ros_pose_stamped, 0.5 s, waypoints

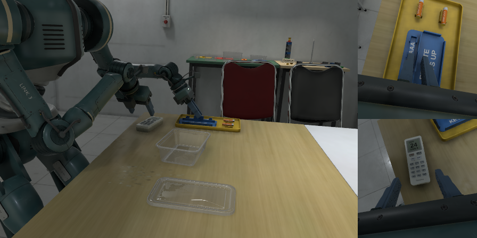R 249 233 830, 2 67 -75, 100 -3 0, 69. L 401 446 787, 60 10 -79, 16 -99 -1, 15. Base. Camera 727 -808 1123, -30 92 -27, 95 32 4
right_pose: {position: {x: 0.2489, y: 0.2328, z: 0.8301}, orientation: {x: -0.671, y: -0.650, z: -0.257, w: 0.247}}
right_gripper: {position: 0.0685}
left_pose: {position: {x: 0.4013, y: 0.4457, z: 0.7867}, orientation: {x: -0.944, y: -0.074, z: -0.321, w: 0.030}}
left_gripper: {position: 0.0152}
base: {forward: 0.0000, left: 0.0000, turn_left: 0.000}

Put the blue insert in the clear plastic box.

right_pose: {position: {x: 0.2489, y: 0.2327, z: 0.8302}, orientation: {x: -0.671, y: -0.650, z: -0.257, w: 0.247}}
left_pose: {position: {x: 0.4013, y: 0.4457, z: 0.7867}, orientation: {x: -0.944, y: -0.075, z: -0.319, w: 0.027}}
left_gripper: {position: 0.0065}
base: {forward: 0.0000, left: -0.0001, turn_left: 0.000}
